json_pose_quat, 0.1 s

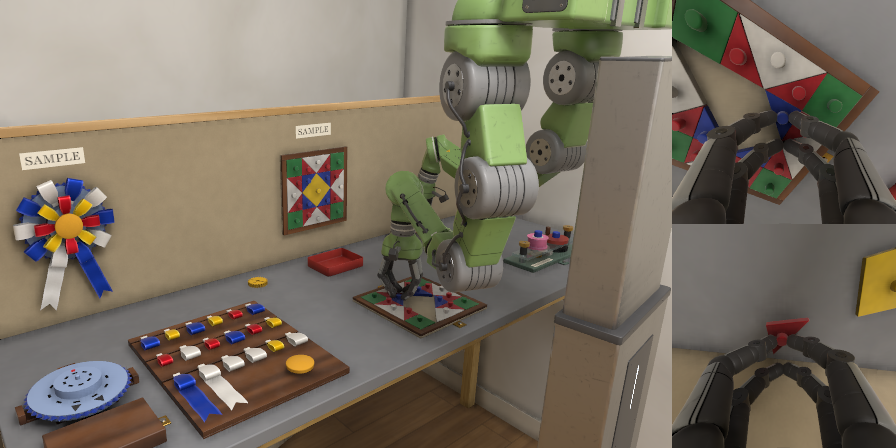R 611 -336 922, 31 3 -95, -8 100 0, 9, tips 18 -14 147, 18 11 147, -18 5 146, -18 -7 146. L 345 53 888, 0 0 -100, 93 38 0, 12, tips 18 13 146, 18 -15 146, -18 -8 146, -18 7 146. Base. Camera -396 1017 1452, 67 -67 -31, -71 -71 0
{"right": {"position": [0.611, -0.336, 0.922], "rotation": [0.157, -0.040, 0.987, 0.009], "gripper": 0.009, "thumb": [0.018, -0.014, 0.147], "index": [0.018, 0.011, 0.147], "middle": [-0.018, 0.005, 0.146], "ring": [-0.018, -0.007, 0.146]}, "left": {"position": [0.345, 0.053, 0.888], "rotation": [0.001, -0.559, -0.829, -0.001], "gripper": 0.012, "thumb": [0.018, 0.013, 0.146], "index": [0.018, -0.015, 0.146], "middle": [-0.018, -0.008, 0.146], "ring": [-0.018, 0.007, 0.146]}, "base": [0.000, 0.000, 0.000]}

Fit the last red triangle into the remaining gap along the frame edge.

{"right": {"position": [0.583, -0.301, 0.941], "rotation": [0.155, -0.152, 0.976, 0.027], "gripper": 0.000, "thumb": [0.018, -0.006, 0.144], "index": [0.018, 0.000, 0.143], "middle": [-0.018, -0.005, 0.142], "ring": [-0.018, 0.002, 0.142]}, "left": {"position": [0.345, 0.053, 0.887], "rotation": [0.001, -0.559, -0.829, 0.000], "gripper": 0.020, "thumb": [0.018, 0.019, 0.146], "index": [0.018, -0.020, 0.146], "middle": [-0.018, -0.015, 0.146], "ring": [-0.018, 0.014, 0.146]}}
